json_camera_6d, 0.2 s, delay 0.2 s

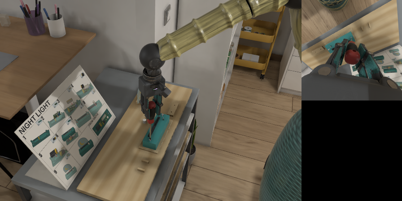R 1 33 1155, -2 76 65, -90 27 -34, 31. Camera 1026, 0 -75 -66
{"arm": {"position": [0.001, 0.033, 1.155], "rotation": [0.434, 0.594, -0.678, -0.901, 0.266, -0.343], "gripper": 0.031}}

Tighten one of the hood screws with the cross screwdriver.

{"arm": {"position": [0.001, 0.030, 1.154], "rotation": [0.052, 0.660, -0.750, -0.999, 0.023, -0.049], "gripper": 0.000}}
